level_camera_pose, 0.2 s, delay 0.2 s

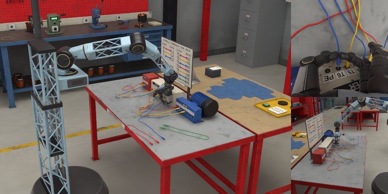R 142 1175 2786, -20 94 28, -45 -34 83, 0, tips 0 -14 158, 30 94 176, 0 7 160, -30 94 177. Camera 1222, 0 38 93, 100 0 0
R535794947480594528455466583000t500500500i500500500m500500500r500500500

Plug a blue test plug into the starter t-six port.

R537795948t500504498m500493496
